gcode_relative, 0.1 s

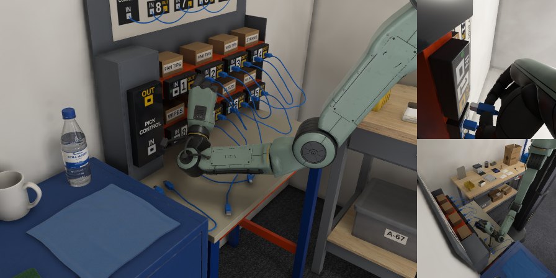R 658 38 261, 59 -81 3, -7 -1 100, 1, tips 22 41 129, 24 69 131, 8 54 75, -14 52 67. Base. Camera -176 830 714, 63 -61 -48, -69 -72 2

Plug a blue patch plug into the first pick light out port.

G91 G1 X2.0 Y0.4 Z1.2 A-0.8 B-0.4 C-0.5 S0.0
